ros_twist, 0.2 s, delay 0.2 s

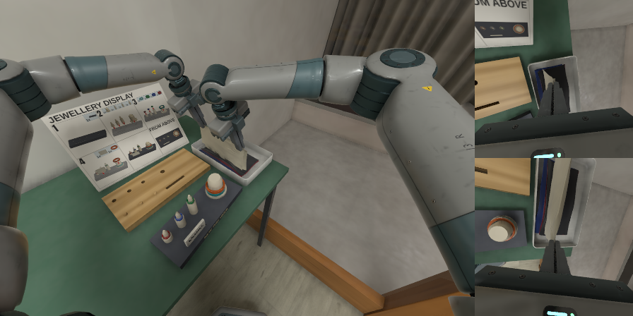R 633 61 161, 28 -19 -94, 78 -53 34, 2. L 756 231 164, 28 -19 -94, 78 -53 34, 2. Base. Head 7 43. Camera 139 12 567, 72 9 -68, 12 -99 0

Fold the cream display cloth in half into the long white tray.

right_twist: {linear: {x: 0.009, y: -0.007, z: -0.028}, angular: {x: 0.00, y: 0.00, z: 0.00}}
right_gripper: {position: 0.003}
left_twist: {linear: {x: 0.005, y: -0.003, z: -0.028}, angular: {x: 0.00, y: 0.00, z: 0.00}}
left_gripper: {position: 0.003}
cmd_vel: {linear: {x: 0.000, y: 0.000}, angular: {z: 0.00}}
head: {pan: 0.00, tilt: 0.00}
